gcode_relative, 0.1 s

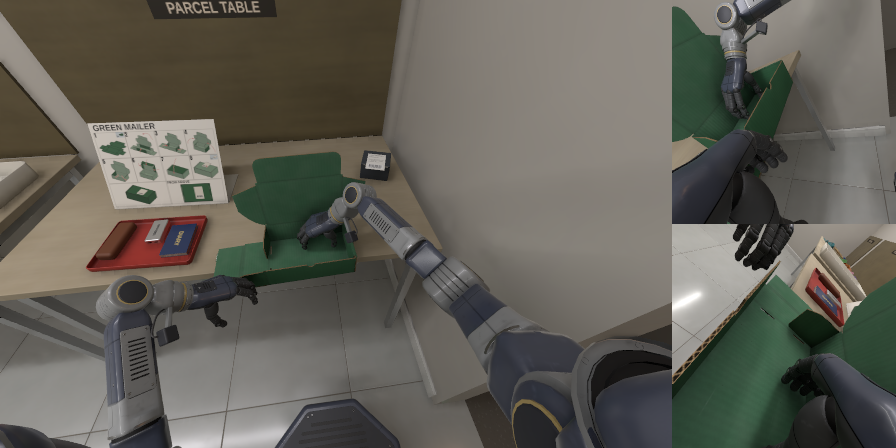R 591 -9 837, 11 0 -99, 6 100 1, 76, tips 15 2 125, 21 93 126, 3 91 125, -12 92 122, -27 93 107. L 388 209 855, -5 -17 -98, -58 81 -11, 70, tips 15 -4 124, 21 -89 126, 4 -90 125, -12 -90 121, -28 -91 108. Base. Head -6 47. Camera 108 -9 1449, 68 -8 -73, -11 -99 0

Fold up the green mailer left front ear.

T1 G91 G1 X0.0 Y0.0 Z0.0 A0.0 B0.0 C0.0 S72.2
T2 G91 G1 X10.8 Y6.2 Z0.2 A0.0 B0.0 C0.0 S70.5
